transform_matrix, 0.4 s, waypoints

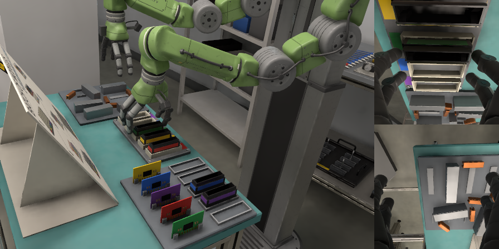R 451 -334 97, 0 0 -100, 0 100 0, 126, tips 18 -74 147, 18 74 147, -18 74 147, -18 -74 147. L 493 -30 43, 0 -22 -97, 100 -1 0, 92, tips 18 54 147, 18 -54 147, -18 -52 146, -18 52 147. Base. Camera 890 718 542, -51 -70 -51, -84 54 10
right matrix: -1.000 0.000 -0.002 0.451 0.000 1.000 0.001 -0.334 0.002 0.001 -1.000 0.097; gripper: 0.126; thumb: 0.018 -0.074 0.147; index: 0.018 0.074 0.147; middle: -0.018 0.074 0.147; ring: -0.018 -0.074 0.147
left matrix: 0.004 1.000 -0.005 0.493 0.975 -0.005 -0.222 -0.030 -0.222 -0.004 -0.975 0.043; gripper: 0.092; thumb: 0.018 0.054 0.147; index: 0.018 -0.054 0.147; middle: -0.018 -0.052 0.146; ring: -0.018 0.052 0.147
base: 0.000 0.000 0.000

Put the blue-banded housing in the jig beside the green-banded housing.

right matrix: -1.000 0.000 -0.001 0.452 0.000 1.000 0.001 -0.333 0.001 0.001 -1.000 0.097
left matrix: 0.005 1.000 -0.003 0.493 0.974 -0.005 -0.225 -0.026 -0.225 -0.002 -0.974 0.065; gripper: 0.090; index: 0.018 -0.053 0.147; middle: -0.018 -0.053 0.146; ring: -0.018 0.053 0.147
